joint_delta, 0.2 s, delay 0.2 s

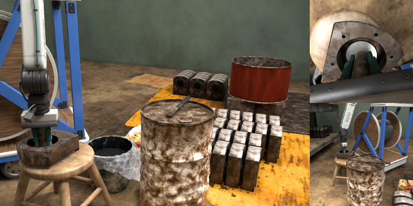R joints 102 95 65 0 20 0, 113 -628 329, 0 0 -100, -98 20 0, 30. Camera 68 -1653 807, 39 86 -32, 91 -41 2

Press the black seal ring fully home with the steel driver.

R501480523500497500490
